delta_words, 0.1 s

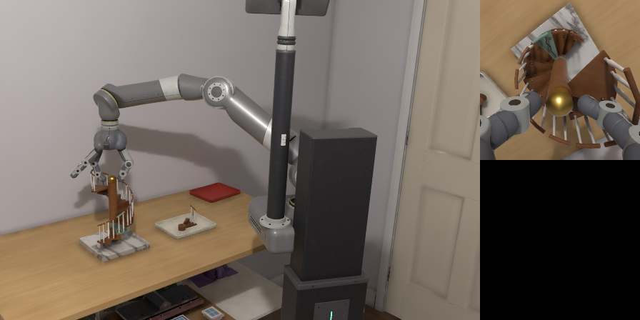R -434 599 1751, 0 100 0, -100 0 -5, 39, tips 0 -32 176, 30 125 157, 0 30 178, -30 125 157. Base. Camera 873, 1 29 96, 100 -4 0

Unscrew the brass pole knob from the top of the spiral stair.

R right 0 cw 25 open 1t500500500i500500500m500500500r500500500 B500500500
